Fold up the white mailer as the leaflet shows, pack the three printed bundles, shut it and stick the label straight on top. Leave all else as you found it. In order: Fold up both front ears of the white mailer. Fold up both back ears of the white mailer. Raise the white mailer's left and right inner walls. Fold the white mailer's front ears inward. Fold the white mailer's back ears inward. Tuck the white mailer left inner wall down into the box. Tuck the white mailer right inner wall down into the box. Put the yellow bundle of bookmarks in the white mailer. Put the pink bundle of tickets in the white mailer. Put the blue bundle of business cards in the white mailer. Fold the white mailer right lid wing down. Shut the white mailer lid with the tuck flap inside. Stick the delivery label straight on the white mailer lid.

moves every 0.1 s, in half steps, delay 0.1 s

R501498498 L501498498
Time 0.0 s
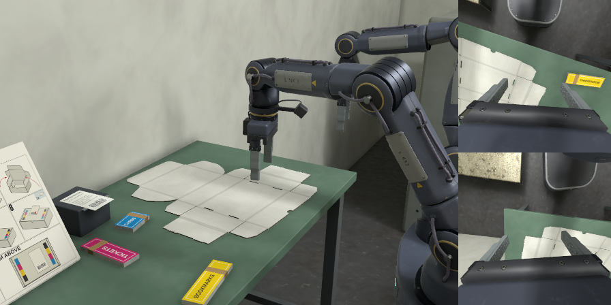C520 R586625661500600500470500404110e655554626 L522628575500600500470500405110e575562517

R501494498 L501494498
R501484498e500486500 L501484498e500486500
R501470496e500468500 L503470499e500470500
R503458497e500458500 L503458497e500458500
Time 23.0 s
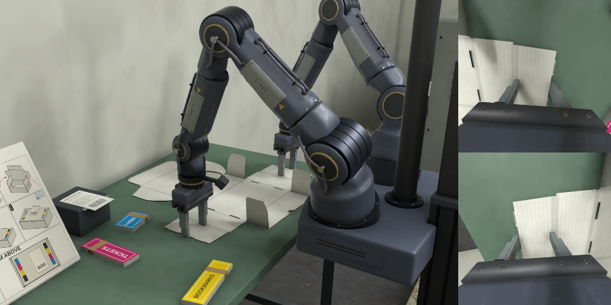C520 R549673684498600496443495418062e580543670 L481673585503600504444505417063e502543558

R493468484 L511470511
R490464483 L513464516
R486462477 L515460521
R484466476 L517466522
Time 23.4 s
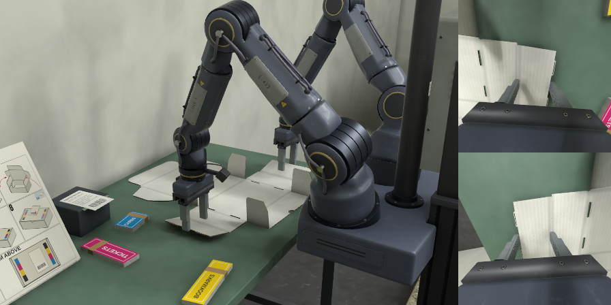C520 R549667683498600496443496418062e583539666 L482667585502600504444504417063e506538556

R494490489 L507492509
R506522507 L495522491
R517548522 L484546476
R520554525 L483552472
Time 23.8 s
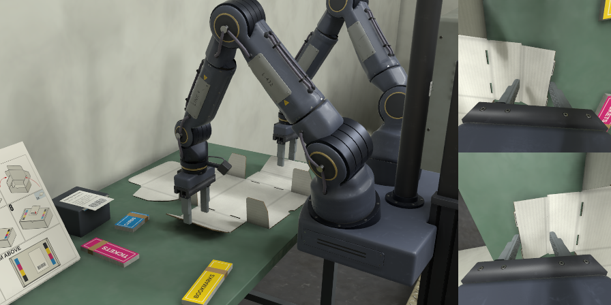C520 R549667684498600495444495418061e583541668 L481667585503600504444505418061e504540555

R509536506 L497536490
R490508481 L515510517
R487488478 L516488519
R494478489 L510478508
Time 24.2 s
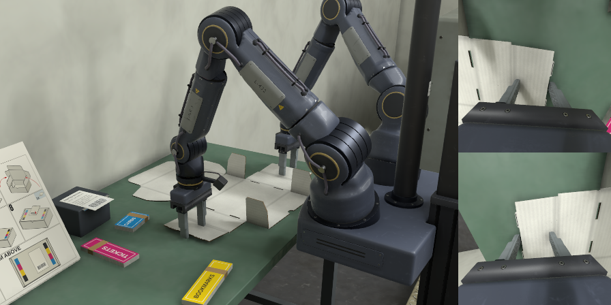C520 R549673684497600495443494418062e581543670 L481673585503600505444506418062e501543557

R494468487 L511468511
R491464486 L512464513
R488462480 L514462519
R486464477502500501500 L515464521500500500500
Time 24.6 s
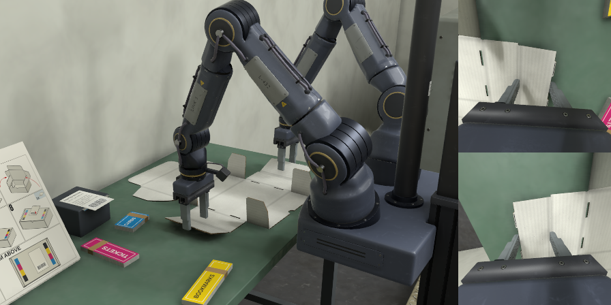C520 R548667683497600495443495418062e583539666 L482667586503600504444505417062e506538556

R483468472 L517468526499500502500
R480474468503500499500 L520474530497500501500
R480484468 L522484530497500501500
R481496471501498498500 L519496527499500502500
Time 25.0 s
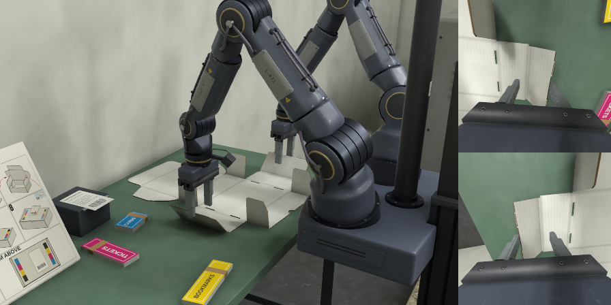C520 R545660678499600498443498418061e582535660 L485660591502600501444502417061e512535559

R487508480503500499500 L516508519499500502500
R493516486503500499500 L511516511497500501500
R499512493503500499500 L505512504
hold
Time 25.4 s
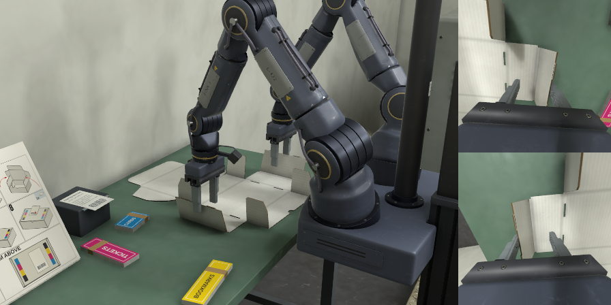C520 R543662674500600500444500417061e578536657 L488662594500600499444500417061e512536563

L502500501502500501500
hold
hold
R505498504500500500460 L498498495500500500460
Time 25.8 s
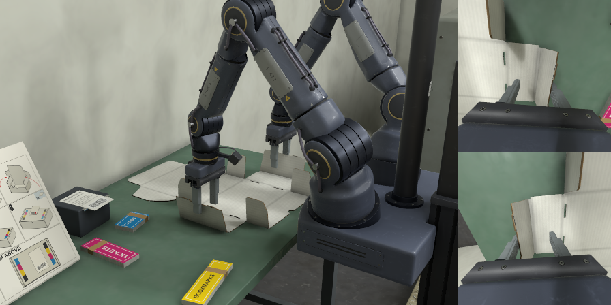C520 R543662674500600501444501417061e578536657 L488662594500600500444500417061e512536563

R510496508500500500460 L495496491500502500460
R509496506500502500460 L495496491500502500460
L499498497
R503500499 L502500501500500500460
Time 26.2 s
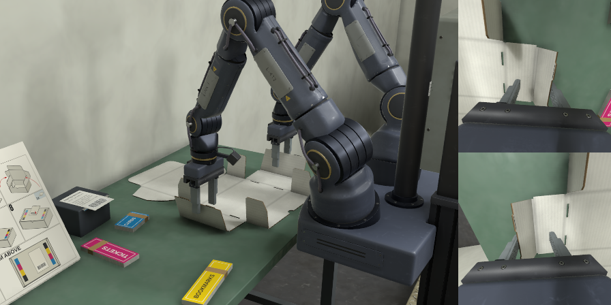C520 R544662676500600501443501418053e579535658 L487662593500600500443500418044e512536562

R501500498499500502460 L502500501500500500463
R501500498499500502469
R501498498 L503498499
R500492496 L504492501
